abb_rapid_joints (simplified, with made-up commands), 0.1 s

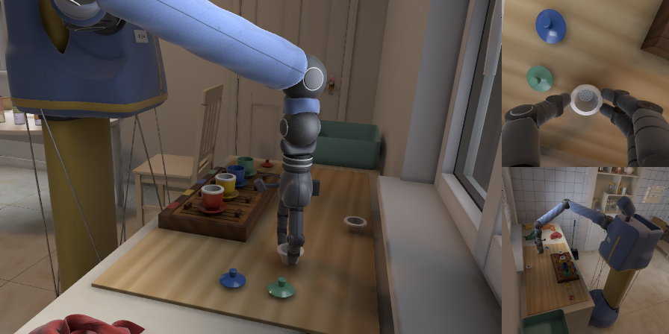R joints 100 63 -122 93 -67 3 19, 728 -578 59, 0 0 -100, -19 98 0, 49, tips 0 -36 176, 15 35 178, -15 36 178. Torso joints 755. Base. Camera 761 -1348 475, -16 94 -30, 98 18 4
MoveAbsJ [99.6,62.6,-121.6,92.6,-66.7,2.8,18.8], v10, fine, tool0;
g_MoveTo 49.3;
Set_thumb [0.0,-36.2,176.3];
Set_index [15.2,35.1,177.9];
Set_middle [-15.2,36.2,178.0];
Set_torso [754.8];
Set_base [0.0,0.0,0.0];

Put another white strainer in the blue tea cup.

MoveAbsJ [103.3,63.2,-122.2,95.7,-69.2,3.3,20.9], v200, fine, tool0;
g_MoveTo 34.7;
Set_thumb [0.0,-26.6,174.1];
Set_index [15.2,27.7,176.4];
Set_middle [-15.2,27.2,177.0];
Set_torso [753.4];
